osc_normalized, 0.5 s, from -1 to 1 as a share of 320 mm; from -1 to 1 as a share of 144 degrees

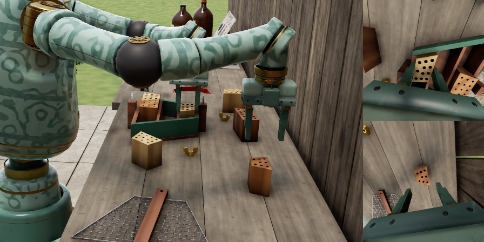R 526 -475 143, 0 0 -100, 96 -29 0, 62. L 469 -72 81, -1 -1 -100, -96 30 0, 42. Base. Camera 65 -1386 518, 27 91 -33, 96 -27 4

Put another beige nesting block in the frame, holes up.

[0.000, 0.000, 0.000, 0.000, 0.000, 0.000, -0.12, -0.001, 0.000, -0.012, 0.000, 0.000, 0.000, -0.03, 0.000, 0.000, 0.000]
